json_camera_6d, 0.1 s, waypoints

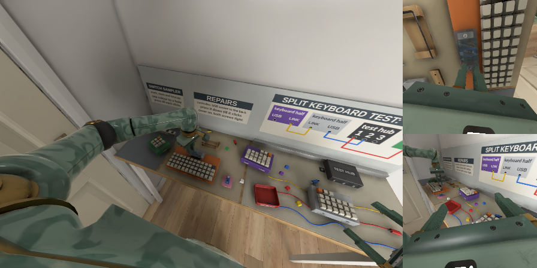R 452 237 370, -48 -58 66, 84 -52 15, 110. L -55 77 676, -1 68 73, -66 55 -51, 15. Base. Head 21 47. Camera 598, 0 -68 -73
{"right": {"position": [0.452, 0.237, 0.370], "rotation": [-0.255, -0.633, -0.731, 0.841, -0.518, 0.155], "gripper": 0.110}, "left": {"position": [-0.055, 0.077, 0.676], "rotation": [0.750, 0.488, -0.447, -0.662, 0.546, -0.514], "gripper": 0.015}, "base": [0.000, 0.000, 0.000], "head": [0.363, 0.821]}

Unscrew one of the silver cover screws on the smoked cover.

{"right": {"position": [0.451, 0.237, 0.370], "rotation": [-0.256, -0.633, -0.731, 0.841, -0.518, 0.155], "gripper": 0.110}, "left": {"position": [-0.056, 0.074, 0.672], "rotation": [0.692, 0.532, -0.487, -0.722, 0.504, -0.475], "gripper": 0.013}, "base": [0.000, 0.000, 0.000], "head": [0.362, 0.821]}
